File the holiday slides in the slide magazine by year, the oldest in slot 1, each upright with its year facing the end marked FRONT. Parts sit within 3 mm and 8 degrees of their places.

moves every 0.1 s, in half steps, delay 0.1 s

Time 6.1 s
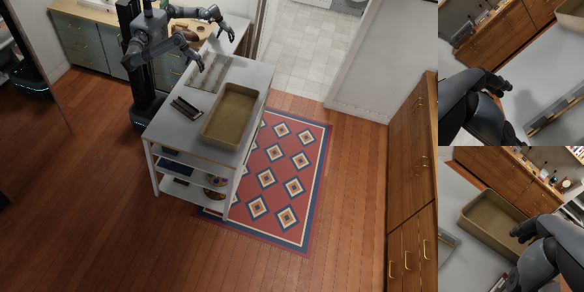C553 R476828657500600499594499465096t517487622i529606624m506607625r482607621e376815638 L527848768501600500406501535096t517513622i529394623m506393625r482393621e474846850

hold
B500500498
B500500493
B500500486
B500500478
R498500497 B500500471
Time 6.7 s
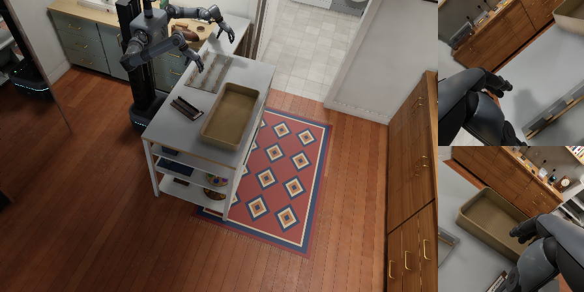C553 R475828655500600499593500464096t517487622i529606624m506607625r482607621e374815638 L527848766501600500407501537096t517513622i529394623m506393625r482393621e476846849

B500500464
L499500498 B500500458
B500500453
L499498498 B500500448
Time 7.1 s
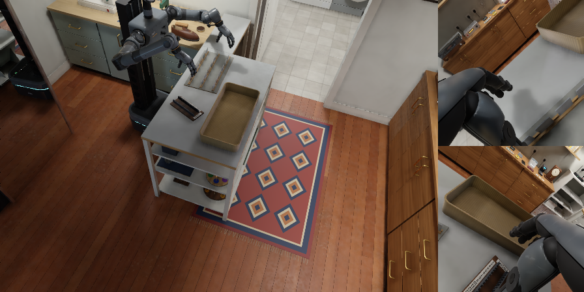C553 R462828645500600499589500454096t517487622i529606624m506607625r482607621e360815639 L526848750501600500411501546096t517513622i529394623m506393625r482393621e483846838

R497500500 L499498499 B500500442
L499500499 B500500437
L499500499 B500500432
B500500428
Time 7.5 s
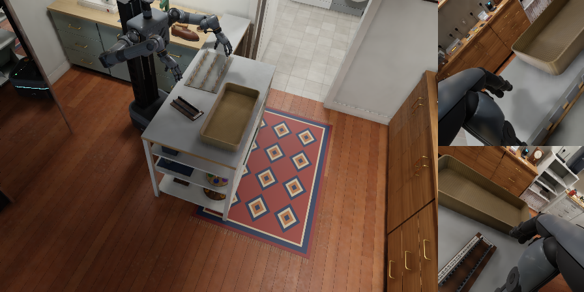C553 R440828632500600499580500440096t517487622i529606623m506607625r482607621e338815644 L520848725500600500420501560096t517513622i529394623m506393625r482393621e493846818

B500500424
L498500499 B500500421
B500500418
B500500416
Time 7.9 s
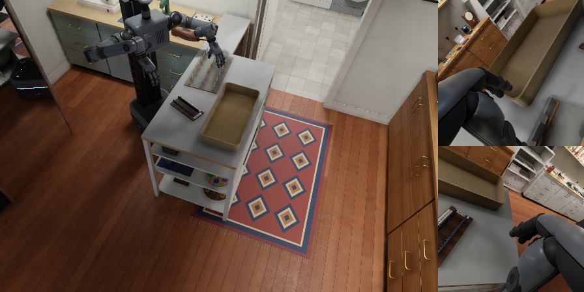C553 R408828621500600499565500424096t517487622i529606623m506607625r482607621e311815655 L507848694500600499435501576096t517513622i529394623m506393625r482393621e501846791

B500500414
R497500501 B500500414
B500500414
B500500414
